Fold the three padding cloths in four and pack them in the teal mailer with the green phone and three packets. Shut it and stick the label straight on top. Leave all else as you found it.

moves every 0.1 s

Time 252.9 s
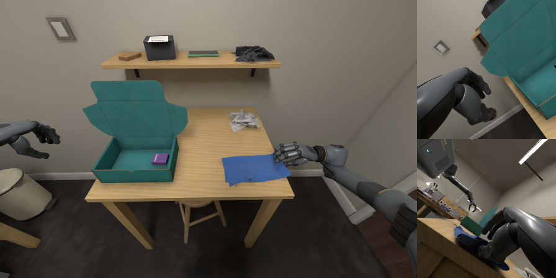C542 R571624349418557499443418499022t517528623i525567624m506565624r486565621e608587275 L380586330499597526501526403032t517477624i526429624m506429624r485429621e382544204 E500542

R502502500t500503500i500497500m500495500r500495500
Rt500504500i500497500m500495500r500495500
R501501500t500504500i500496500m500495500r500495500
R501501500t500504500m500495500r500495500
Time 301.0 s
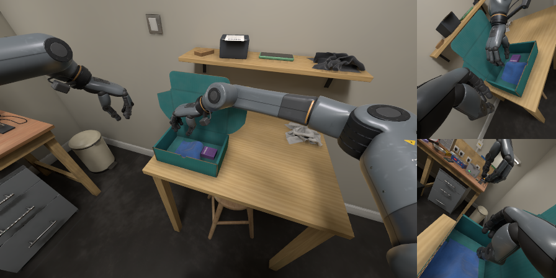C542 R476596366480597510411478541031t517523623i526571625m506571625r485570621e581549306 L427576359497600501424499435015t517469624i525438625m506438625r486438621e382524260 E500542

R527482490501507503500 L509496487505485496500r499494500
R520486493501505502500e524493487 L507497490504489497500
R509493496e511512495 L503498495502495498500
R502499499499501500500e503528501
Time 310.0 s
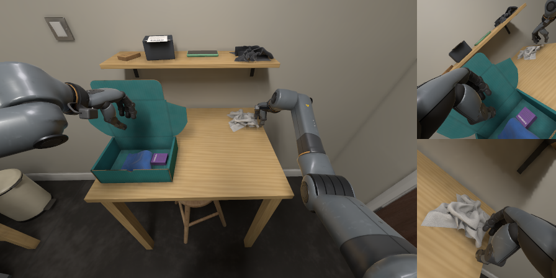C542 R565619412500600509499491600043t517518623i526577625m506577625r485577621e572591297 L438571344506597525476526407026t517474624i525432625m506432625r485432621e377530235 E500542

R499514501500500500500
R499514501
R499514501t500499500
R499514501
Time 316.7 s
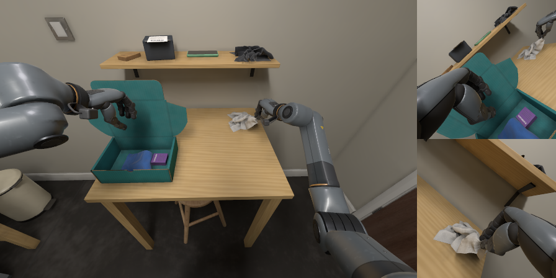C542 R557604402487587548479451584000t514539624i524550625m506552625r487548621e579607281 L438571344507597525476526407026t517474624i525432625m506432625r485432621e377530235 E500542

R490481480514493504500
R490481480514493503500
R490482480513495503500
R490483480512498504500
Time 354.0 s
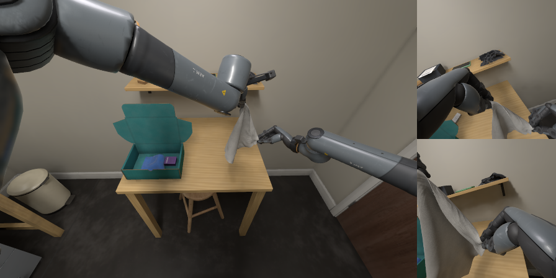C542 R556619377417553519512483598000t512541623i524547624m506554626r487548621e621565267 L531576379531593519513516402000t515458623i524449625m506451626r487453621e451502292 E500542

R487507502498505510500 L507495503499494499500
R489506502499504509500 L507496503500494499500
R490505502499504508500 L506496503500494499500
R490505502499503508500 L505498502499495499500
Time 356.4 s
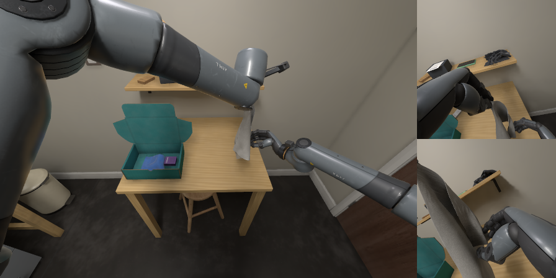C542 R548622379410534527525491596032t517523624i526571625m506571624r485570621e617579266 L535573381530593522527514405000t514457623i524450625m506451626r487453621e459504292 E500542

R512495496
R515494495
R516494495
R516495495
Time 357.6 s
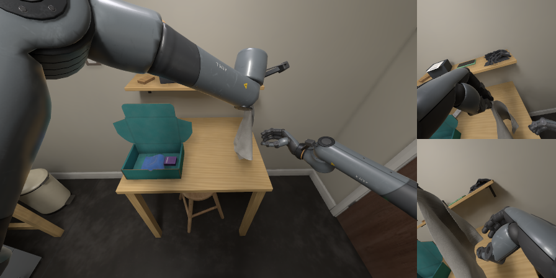C542 R561617375410534526525491596032t517523624i526571625m506571624r485570621e622577258 L535573381530593522527514405000t514457623i524450625m506451626r487453621e459504292 E500542

hold
R500501500
hold
hold
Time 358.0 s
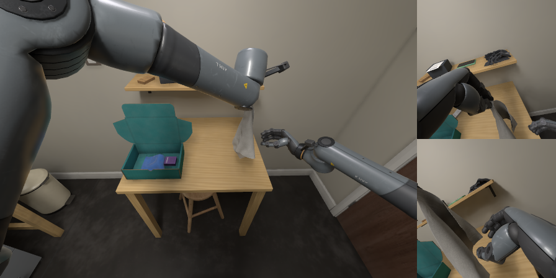C542 R561617375410534526525491596032t517523624i526571625m506571624r485570621e621578258 L535573381530593522527514405000t514457623i524450625m506451626r487453621e459504292 E500542

hold
hold
hold
hold
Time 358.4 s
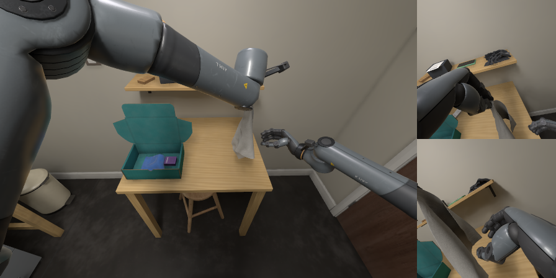C542 R561617375410534526525491596032t517523624i526571625m506571624r485570621e621578258 L535573381530593522527514405000t514457623i524450625m506451626r487453621e459504292 E500542

hold
hold
hold
hold
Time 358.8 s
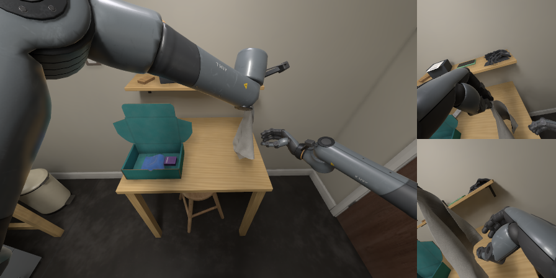C542 R561617375410534526525491596032t517523624i526571625m506571624r485570621e621578258 L535573381530593522527514405000t514457623i524450625m506451626r487453621e459504292 E500542

hold
hold
hold
hold
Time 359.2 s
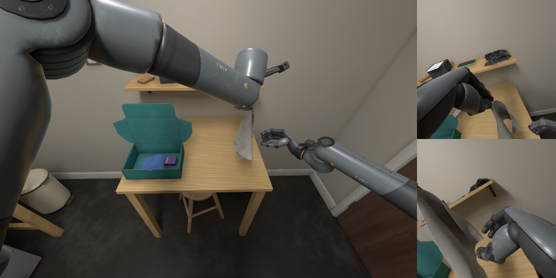C542 R561617375410534526525491596032t517523624i526571625m506571624r485570621e621578258 L535573381530593522527514405000t514457623i524450625m506451626r487453621e459504292 E500542

hold
hold
hold
hold
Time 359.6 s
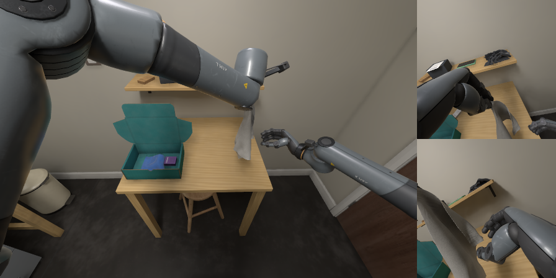C542 R561617375410534526525491596032t517523624i526571625m506571624r485570621e621578258 L535573381530593522527514405000t514457623i524450625m506451626r487453621e459504292 E500542

hold
hold
hold
hold
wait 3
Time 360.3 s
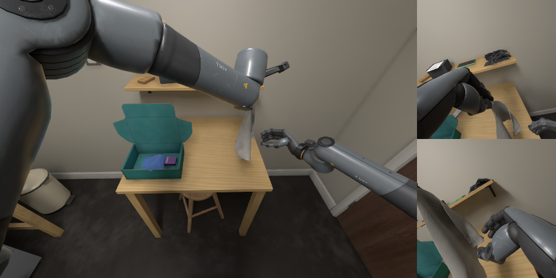C542 R561617375410534526525491596032t517523624i526571625m506571624r485570621e621578258 L535573381530593522527514405000t514457623i524450625m506451626r487453621e459504292 E500542

hold
hold
hold
hold
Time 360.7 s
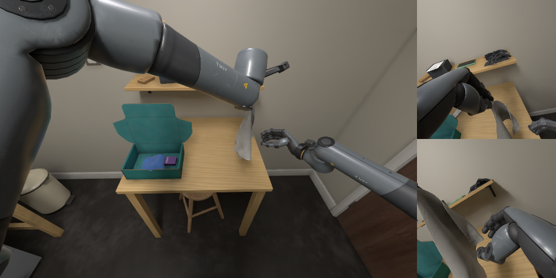C542 R561617375410534526525491596032t517523624i526571625m506571624r485570621e621578258 L535573381530593522527514405000t514457623i524450625m506451626r487453621e459504292 E500542

hold
hold
hold
hold
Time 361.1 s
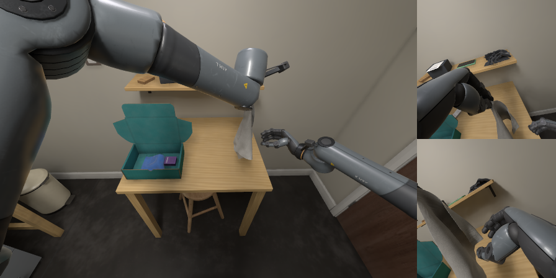C542 R561617375410534526525491596032t517523624i526571625m506571624r485570621e621578258 L535573381530593522527514405000t514457623i524450625m506451626r487453621e459504292 E500542

hold
hold
hold
hold
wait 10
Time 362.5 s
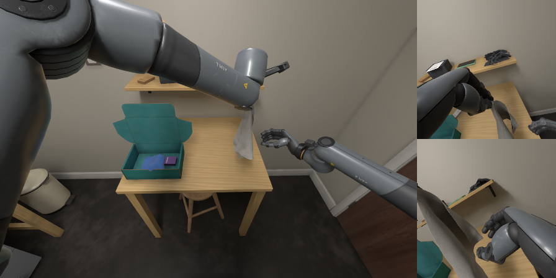C542 R561617375410534526525491596032t517523624i526571625m506571624r485570621e621578258 L535573381530593522527514405000t514457623i524450625m506451626r487453621e459504292 E500542

hold
hold
hold
hold
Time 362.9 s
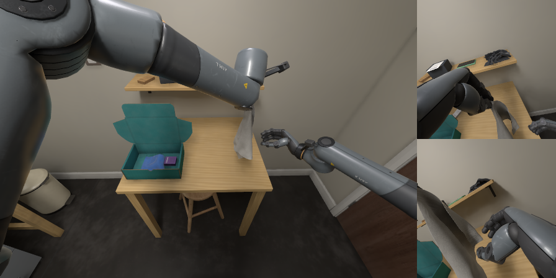C542 R561617375410534526525491596032t517523624i526571625m506571624r485570621e621578258 L535573381530593522527514405000t514457623i524450625m506451626r487453621e459504292 E500542

hold
hold
hold
hold
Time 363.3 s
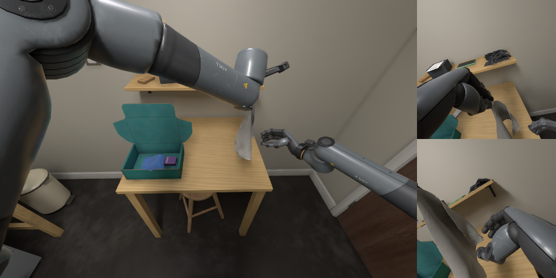C542 R561617375410534526525491596032t517523624i526571625m506571624r485570621e621578258 L535573381530593522527514405000t514457623i524450625m506451626r487453621e459504292 E500542

hold
hold
hold
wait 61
R501501498503505505500t500499500m500501500r500502500e496520488
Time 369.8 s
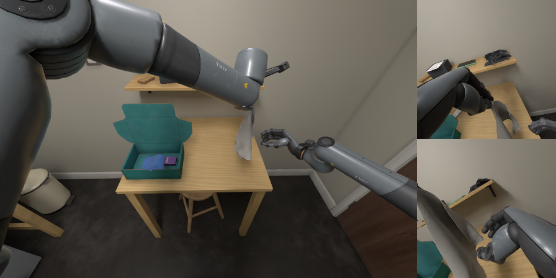C542 R561617375410534526525491596032t517523624i526571625m506571624r485570621e621578258 L535573381530593522527514405000t514457623i524450625m506451626r487453621e459504292 E500542

R504503495505509509500t500493500i501506500m500506500r499507500
R506505494506512511500t500488500i501512500m500512500r499511500
R506503494507512511500t500486500i501514500m500514500r499512500
R505504494507512511500r499510500
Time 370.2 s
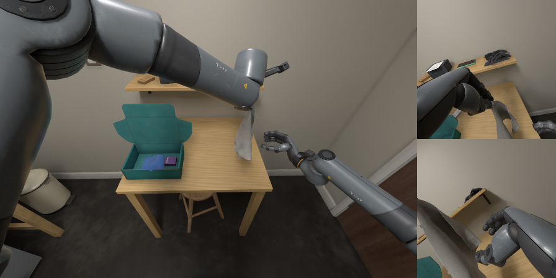C542 R563618374411518543541488590052t517513624i527581625m506581625r484581621e617594248 L535573381530593522527514405000t514457623i524450625m506451626r487453621e459505293 E500542

R505504495506512511500
R505504495506512512500
R505504495507512511500
R505505495507512511500
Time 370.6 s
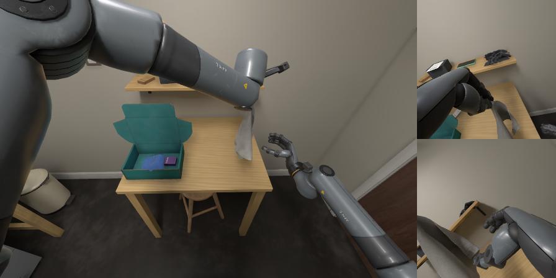C542 R566619372419499559559488580062t517508624i527586625m506586624r484586621e602612238 L535573381530593522527514405000t514457623i524450625m506451626r487453621e459505292 E500542

R504505495506512511500
R504505495506512511500
R503504495507512511500
R503505495507512511500
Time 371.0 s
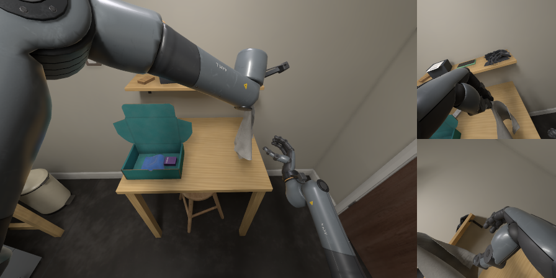C542 R568621370433481571574491567062t517508624i527586625m506586624r484586621e577626232 L535573381530593522527514405000t514457623i524450625m506451626r487453621e459505292 E500542

R503504496506512511500
R502504496506511511500e446505505
R501504497506511511500e454501508
R495501504504507507500e471499510
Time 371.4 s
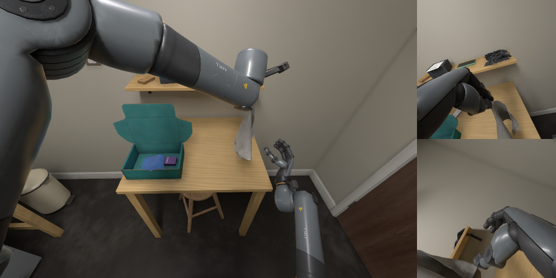C542 R570622369450464579585499553062t517508624i527586625m506586624r484586621e553629234 L535573381530593522527514405000t514457623i524450625m506451626r487453621e459505292 E500542

R488499511e489499511
R484497514e498499512
R485498513e499499511
R491499508e500500507
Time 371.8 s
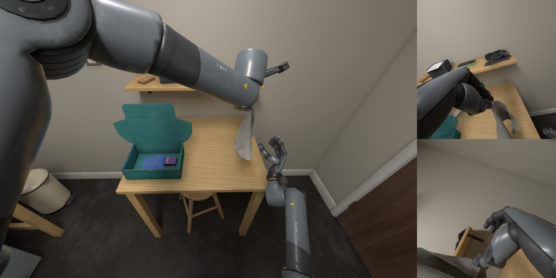C542 R564621374453462580586500551062t517508624i527586625m506586624r484586621e550628239 L535573381530593522527514405000t514457623i524450625m506451626r487453621e459505292 E500542

R497500503e501500502
hold
hold
hold
hold
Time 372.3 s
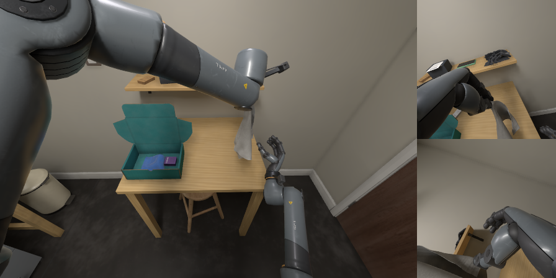C542 R564621375453462580586500551062t517508624i527586625m506586624r484586621e550628239 L535573381530593522527514405000t514457623i524450625m506451626r487453621e459505292 E500542

R495500502
R489500503e495500503
R486499504e495500503
R487500504e496499504
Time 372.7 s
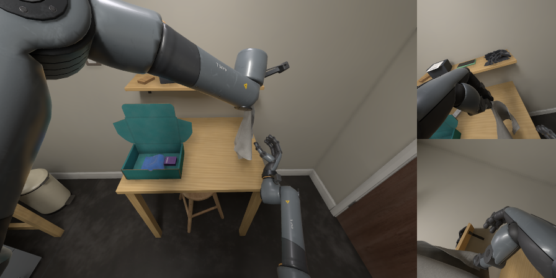C542 R561621376453463580586500551062t517508624i527586625m506586624r484586621e548628240 L535573381530593522527514405000t514457623i524450625m506451626r487453621e459505292 E500542

R487500505e495499505
R487500505e495499505
R488500506e497499506
R488500508e499499508
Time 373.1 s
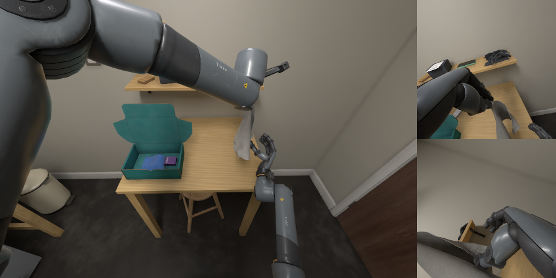C542 R555621378453462580586500551062t517508624i527586625m506586624r484586621e546628242 L535573381530593522527514405000t514457623i524450625m506451626r487453621e459504292 E500542

R488499509e500499509
R489498509e501498509
R493499509e502498510
R497500511e502498511
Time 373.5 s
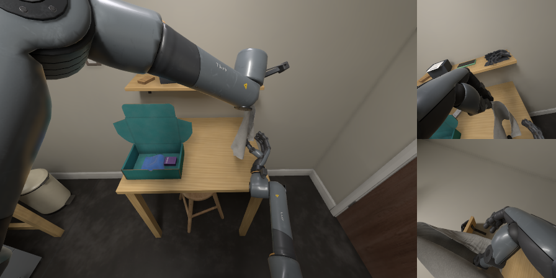C542 R550621382453462580586500551062t517508624i527586625m506586624r484586621e547627246 L535573381530593522527514405000t514457623i524450625m506451626r487453621e459505292 E500542

R499499511e503499512
R499499511e503498511
R498499511e503498512
R498499511e503498511
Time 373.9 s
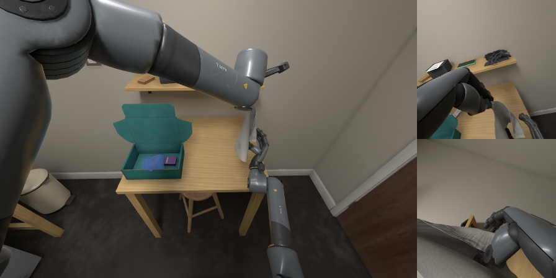C542 R549621387453462580586500551062t517508624i527586625m506586624r484586621e548626251 L535573381530593522527514405000t514457623i524450625m506451626r487453621e459504292 E500542

R499499506e502499507
hold
hold
hold
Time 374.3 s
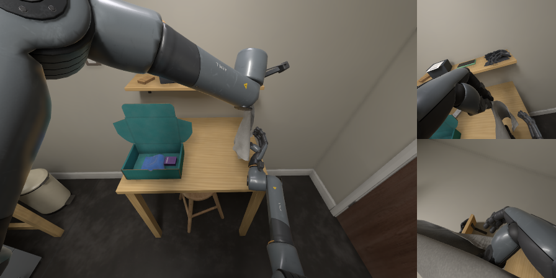C542 R549620389453462580586500551062t517508624i527586625m506586624r484586621e548626253 L535573381530593522527514405000t514457623i524450625m506451626r487453621e459504292 E500542

R500500500
hold
R501501500
hold
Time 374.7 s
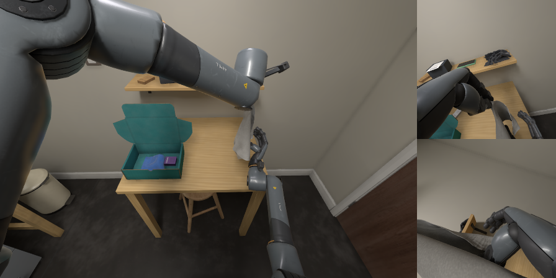C542 R549620389453463580586500551062t517508624i527586625m506586624r484586621e548626253 L535573381530593522527514405000t514457623i524450625m506451626r487453621e459504292 E500542

R500500500
hold
hold
hold
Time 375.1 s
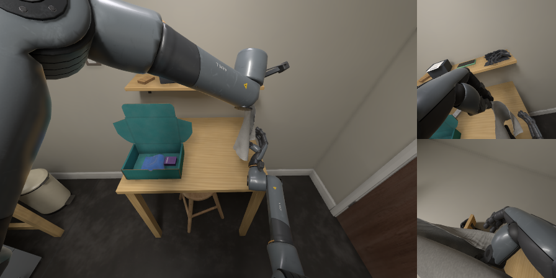C542 R549621389453463580586500551062t517508624i527586625m506586624r484586621e548626253 L535573381530593522527514405000t514457623i524450625m506451626r487453621e459504292 E500542

hold
hold
hold
hold
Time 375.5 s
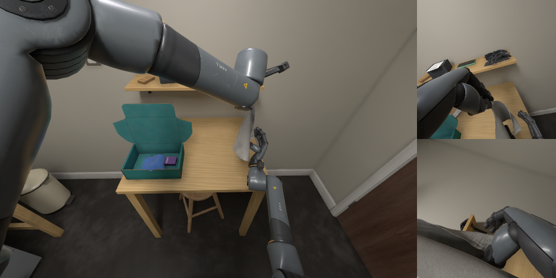C542 R549621389453463580586500551062t517508624i527586625m506586624r484586621e548626253 L535573381530593522527514405000t514457623i524450625m506451626r487453621e459504292 E500542

hold
hold
hold
hold
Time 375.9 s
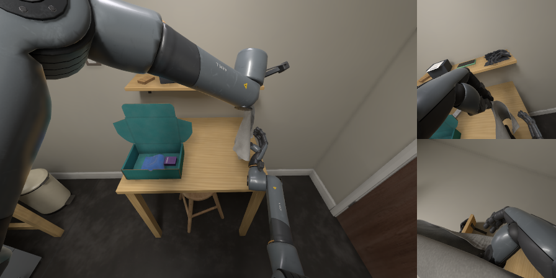C542 R549621389453463580586500551062t517508624i527586625m506586624r484586621e548626253 L535573381530593522527514405000t514457623i524450625m506451626r487453621e459504292 E500542

hold
hold
hold
hold
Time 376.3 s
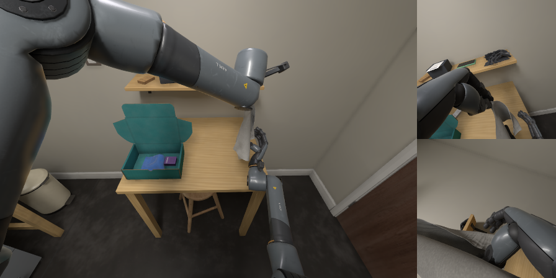C542 R549621389453463580586500551062t517508624i527586625m506586624r484586621e548626253 L535573381530593522527514405000t514457623i524450625m506451626r487453621e459504292 E500542

hold
hold
hold
hold
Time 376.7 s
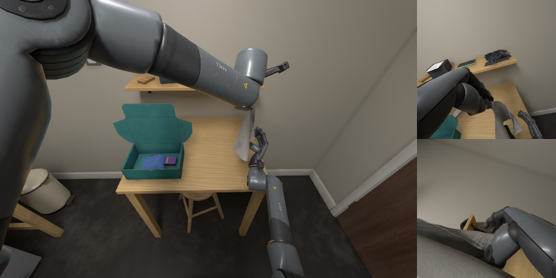C542 R549621389453463580586500551062t517508624i527586625m506586624r484586621e548626253 L535573381530593522527514405000t514457623i524450625m506451626r487453621e459504292 E500542

hold
hold
hold
hold
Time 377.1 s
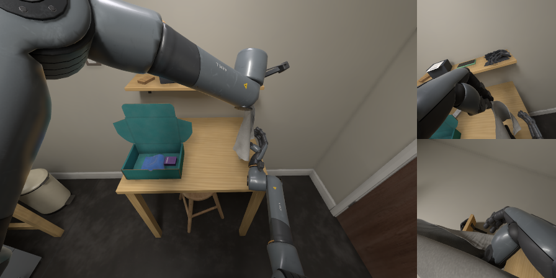C542 R549621389453463580586500551062t517508624i527586625m506586624r484586621e548626253 L535573381530593522527514405000t514457623i524450625m506451626r487453621e459504292 E500542

R504500499
R507500497t500502500i500498500m500497500r500498500
R508500495t500504500m500499500r500497500
R507500494t500502500m500498500r500498500
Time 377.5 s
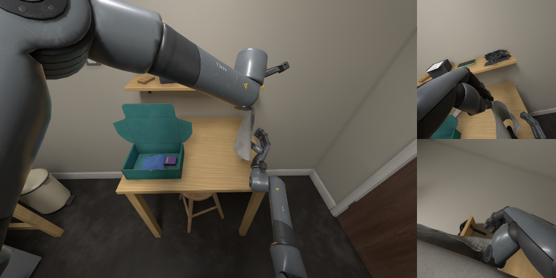C542 R552621388453463580586500551058t517510624i527584625m506585624r484584621e550626252 L535573381530593522527514405000t514457623i524450625m506451626r487453621e459504292 E500542

R507500495t500504500i500498500
R506501495t500499500i500499500
R506501494t500499500
R506500495
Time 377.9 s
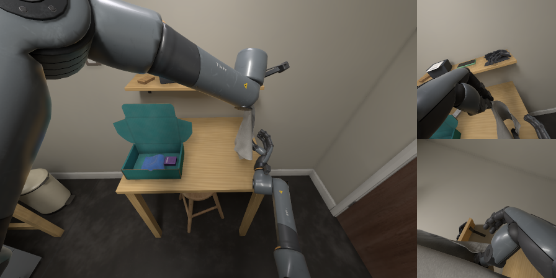C542 R555621385453463580586500551057t517510624i527583625m506584624r484584621e552627250 L535573381530593522527514405000t514457623i524450625m506451626r487453621e459504292 E500542

R504500497
hold
hold
hold
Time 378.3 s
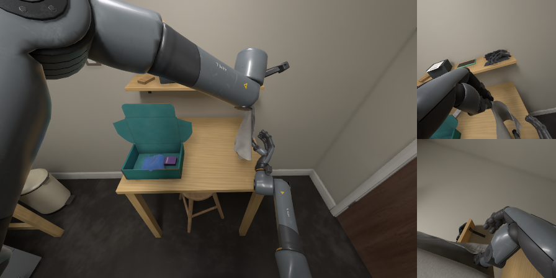C542 R556621385453463580586500551057t517510624i527583625m506584624r484584621e552627249 L535573381530593522527514405000t514457623i524450625m506451626r487453621e459504292 E500542

hold
hold
hold
hold
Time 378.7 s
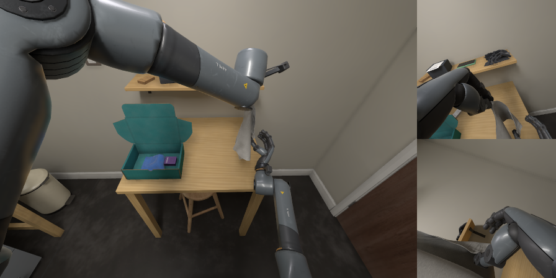C542 R556621385453463580586500551057t517510624i527583625m506584624r484584621e552627249 L535573381530593522527514405000t514457623i524450625m506451626r487453621e459504292 E500542

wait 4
Rt500501500i500498500m500498500r500499500
R499500499t500507500i499493500m500493500r501493500
Rt500511500i499488500m500488500r501488500
R498500498t500511500m500489500r501489499
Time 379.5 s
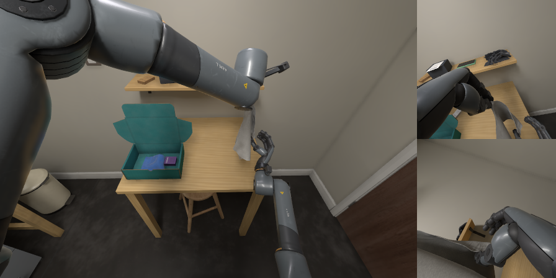C542 R555621385453463580586500551046t517515624i526577625m506577625r485578622e552627249 L535573381530593522527514405000t514457623i524450625m506451626r487453621e459504292 E500542

Rt500503500m500495500r501494499
R499500499t500503500m500497500r500497500
R499499499t500501500i500498500m500499500r500495500
R498500499t500507498i500495499m500497499r501493500
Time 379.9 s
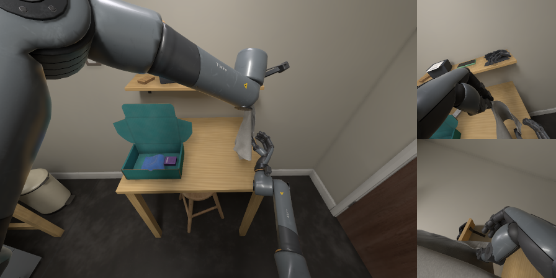C542 R555621384453463580586500551034t517521624i526571625m506571625r485571621e552627248 L535573381530593522527514405000t514457623i524450625m506451626r487453621e459504292 E500542

R498500499t500501500i500499500m500499500r500499500
Rt500502500i500498500m500498500r500498500
R499499499t500503501i500496501m500496501r500495500
R498499499r500495500
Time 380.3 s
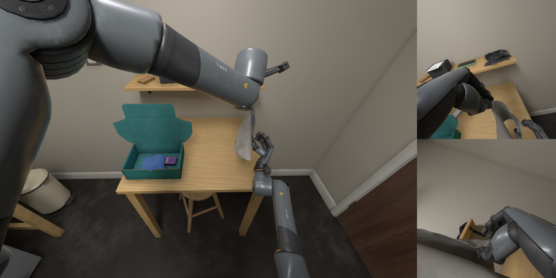C542 R554621384453463580586500551027t517524624i525567625m506568625r486566621e551627248 L535573381530593522527514405000t514457623i524450625m506451626r487453621e459504292 E500542

Rt500505500i499494500m500495500r500495500
R499500499t500505500i499493500m500494500r500495500
R499500499t500505500i499493500m500494500r500495500
R498500500t500505500i499493500m500494500r500495500
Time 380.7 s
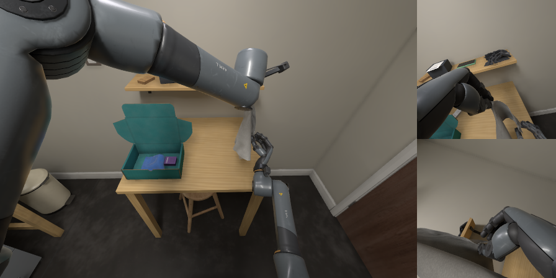C542 R554621384453463580586500551016t517529624i525561625m506563625r486560621e551627247 L535573381530593522527514405000t514457623i524450625m506451626r487453621e459504292 E500542

R498500500t500505500i499493500m500494500r500495500
Rt500505500i499493500m500494500r500495500
R499499499t500506500i499492499m500494500r500495500
R498499499t500506499m500494499r500495500
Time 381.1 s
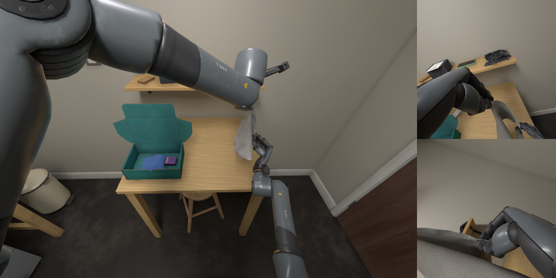C542 R553621383453463580586500551000t517536624i524551625m506554625r487553621e550627247 L535573381530593522527514405000t514457623i524450625m506451626r487453621e459504292 E500542

Rt500506500m500494500r500495500
R499500499t500507500m500495500r500496500
Rt500507499m500496500
Rt501510497i499494498m500496498
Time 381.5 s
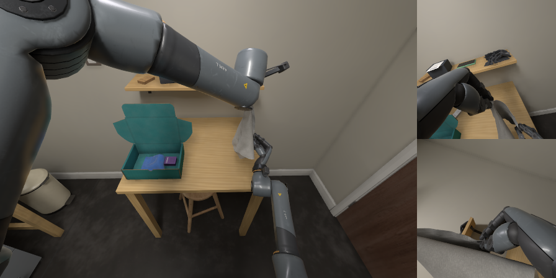C542 R552621383453463580586500551000t516538625i524551625m506550626r487548621e550627247 L535573381530593522527514405000t514457623i524450625m506451626r487453621e459504292 E500542

Rt503521492i499487495m500493496
Rt504531486i498482492m500490494
Rt505532485i498481491
Rm500490494
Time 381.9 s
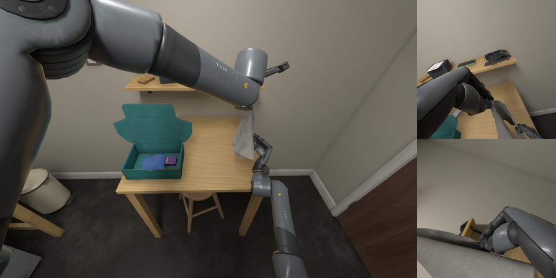C542 R552621383453463580586500551000t515540624i524549625m506549625r487548621e550627247 L535573381530593522527514405000t514457623i524450625m506451626r487453621e459504292 E500542

hold
hold
R502498499500499498500 L499500499500501500500
R503497498499497495500 L498501498500502501500
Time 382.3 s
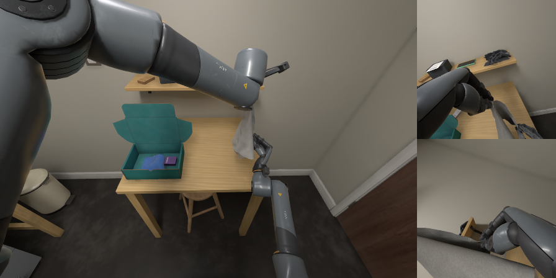C542 R553621383452463579586499552000t515540624i524549624m506550625r487548621e551627247 L535573381530593522526514405000t514457623i524450625m506451626r487453621e459504292 E500542

R505497498498496493500 L497501497500502501500
R506497497498496493500 L497501497500503500500
R506497497498495492500 L497502497501503500500
R505497497498494492500e525499495 L496502497501503500500
